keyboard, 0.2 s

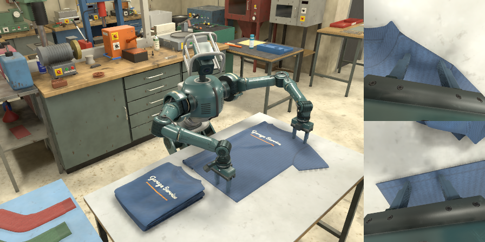R 152 909 1027, 0 100 0, -61 1 79, 59. L 642 909 1406, 0 100 0, 61 0 -79, 58. Base. Camera 1724, -2 48 88, 100 4 0

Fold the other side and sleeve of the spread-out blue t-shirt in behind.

R> a2 f1 w1 x8 L> a2 f1 w2 x8
